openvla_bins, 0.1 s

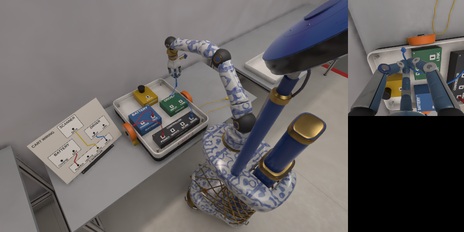R 11 -278 1320, 11 57 81, 2 82 -58, 0, tips 0 -4 146, 9 4 146, -6 4 149. Base. Camera 1824, 1 -64 -76

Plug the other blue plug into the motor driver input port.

128 128 128 128 128 128 0 128 128 128 128 128 128 128 128 128 128 128 128
